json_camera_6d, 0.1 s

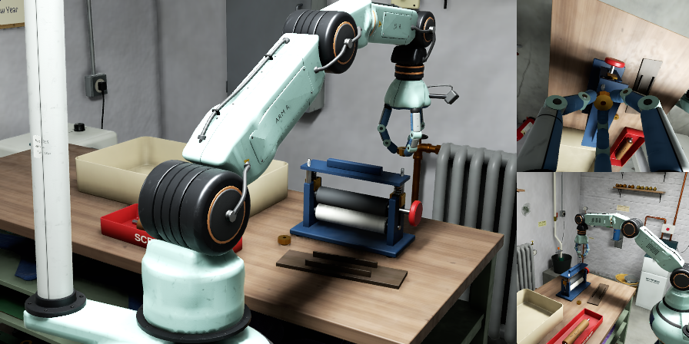R 312 -52 1534, 0 96 29, -72 20 -66, 23, tips 0 -19 146, 17 10 146, -17 10 146. Base. Camera 638, 0 -95 -30
{"arm": {"position": [0.312, -0.052, 1.534], "rotation": [0.692, 0.216, -0.689, -0.722, 0.200, -0.662], "gripper": 0.023, "thumb": [0.000, -0.019, 0.146], "index": [0.017, 0.010, 0.146], "middle": [-0.017, 0.010, 0.146]}, "base": [0.000, 0.000, 0.000]}

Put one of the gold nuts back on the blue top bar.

{"arm": {"position": [0.311, -0.050, 1.534], "rotation": [0.691, 0.216, -0.690, -0.723, 0.200, -0.661], "gripper": 0.009, "thumb": [0.000, -0.007, 0.140], "index": [0.003, 0.002, 0.138], "middle": [-0.002, 0.002, 0.138]}, "base": [0.000, 0.000, 0.000]}
